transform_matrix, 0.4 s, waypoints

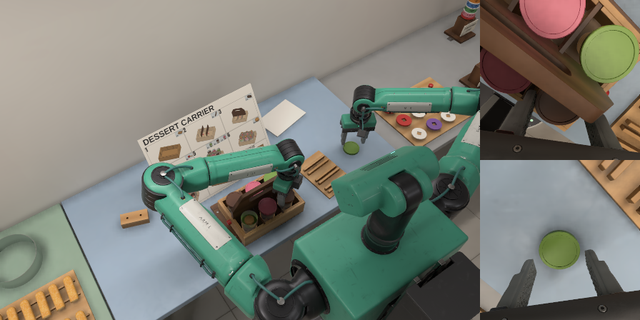R 483 -388 50, 0 0 -100, 49 87 0, 61. L 413 -36 89, 0 -1 -100, 50 -87 1, 58. Base. Camera -158 456 1280, 52 -30 -80, -53 -84 -3
right matrix: -0.871 0.491 -0.005 0.483 0.491 0.871 0.000 -0.388 0.004 -0.003 -1.000 0.050; gripper: 0.061
left matrix: 0.868 0.497 -0.005 0.413 0.496 -0.868 -0.011 -0.036 -0.009 0.007 -1.000 0.089; gripper: 0.058
base: 0.000 0.000 0.000

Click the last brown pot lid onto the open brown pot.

right matrix: -0.871 0.491 -0.005 0.483 0.491 0.871 -0.001 -0.388 0.003 -0.003 -1.000 0.050
left matrix: 0.869 0.494 -0.007 0.412 0.494 -0.869 -0.010 -0.037 -0.011 0.005 -1.000 0.107; gripper: 0.047
